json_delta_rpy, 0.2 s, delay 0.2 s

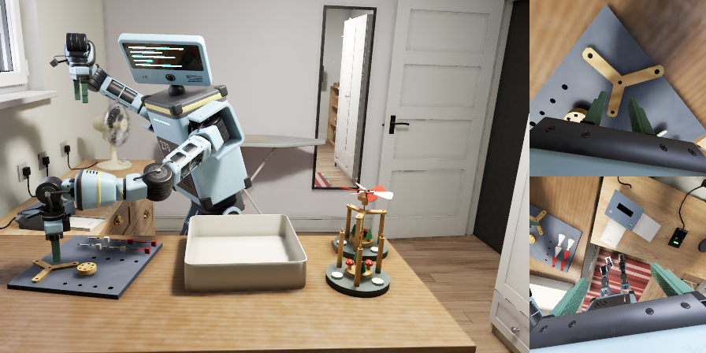R 412 -132 490, 0 0 -100, 0 -100 0, 110. L 618 318 62, 1 0 -100, -16 -99 0, 39. Base. Camera 809 1664 666, -56 -78 -27, -82 58 3

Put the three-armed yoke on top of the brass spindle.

{"left": {"position": {"x": 0.2, "y": 0.5, "z": -9.0}, "rotation": {"roll": 0.0, "pitch": 0.0, "yaw": 0.2}}}
